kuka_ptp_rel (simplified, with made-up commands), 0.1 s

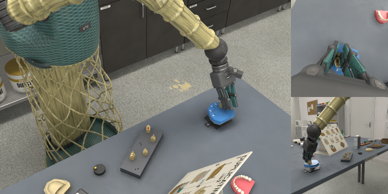R joints 122 -13 35 86 -79 -41 102, 840 176 1039, 49 -9 -87, -20 -98 -1, 15. Torso joints 778. Base. Camera 1196 -724 1951, -48 54 -69, 75 67 0

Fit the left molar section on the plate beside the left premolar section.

PTP_REL {A1 -0.19, A2 -0.12, A3 -0.18, A4 -0.11, A5 -0.08, A6 0.16, A7 0.12}
GRIP(10.0)
